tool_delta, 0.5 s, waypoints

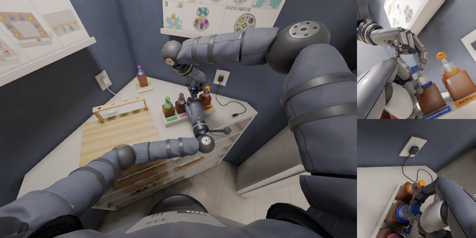R 76 378 475, 0 100 0, 95 0 32, 13, tips 15 33 124, 23 60 125, 9 61 125, -10 43 56, -22 42 51. L 79 428 439, -9 49 87, 19 87 -46, 0, tips 21 -44 80, 17 -48 125, 6 -44 74, -10 -41 66, -22 -39 60. Camera 1394, 0 78 62, 100 0 0

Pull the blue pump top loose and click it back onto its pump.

R504500492500500500487t505535482i497481492m496481490r500500500l501499501 L494509514497498500500t500500500i504517492m500500500r500501501l500500500
